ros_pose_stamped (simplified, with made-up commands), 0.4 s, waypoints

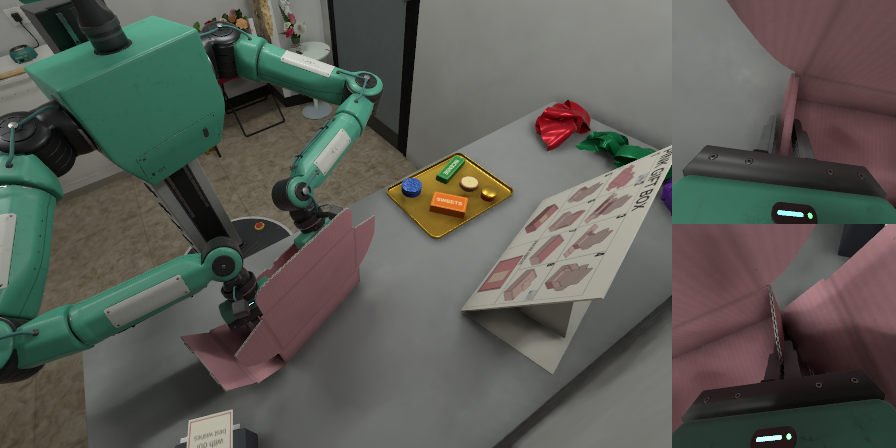R 614 -187 18, 49 -14 -86, -26 -97 1, 3. L 625 37 30, 56 -1 -83, -2 -100 0, 22. Base. Camera 933 -253 695, -46 44 -77, 77 63 -9
right_pose: {position: {x: 0.6142, y: -0.1865, z: 0.0183}, orientation: {x: 0.957, y: -0.125, z: 0.258, w: 0.037}}
right_gripper: {position: 0.0027}
left_pose: {position: {x: 0.6251, y: 0.0372, z: 0.0299}, orientation: {x: 0.956, y: -0.010, z: 0.295, w: 0.003}}
left_gripper: {position: 0.0225}
base: {forward: 0.0000, left: 0.0000, turn_left: 0.000}

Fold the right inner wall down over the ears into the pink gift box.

right_pose: {position: {x: 0.6144, y: -0.1865, z: 0.0082}, orientation: {x: 0.956, y: -0.126, z: 0.262, w: 0.029}}
right_gripper: {position: 0.0040}
left_pose: {position: {x: 0.6266, y: 0.0364, z: 0.0333}, orientation: {x: 0.953, y: -0.009, z: 0.302, w: 0.002}}
base: {forward: 0.0001, left: 0.0001, turn_left: 0.000}
